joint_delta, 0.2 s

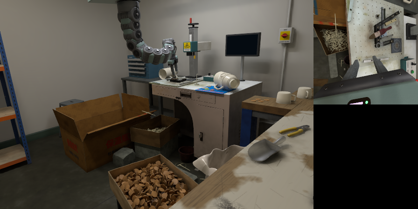R joints -21 6 29 30 65 -33 -64, 619 162 890, 34 24 -91, 85 34 41, 50. Torso joints 298. Base. Camera -595 -1472 1154, 50 82 -27, 85 -53 -5

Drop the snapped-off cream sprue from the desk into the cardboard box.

R511511486492466494658500 B500500500
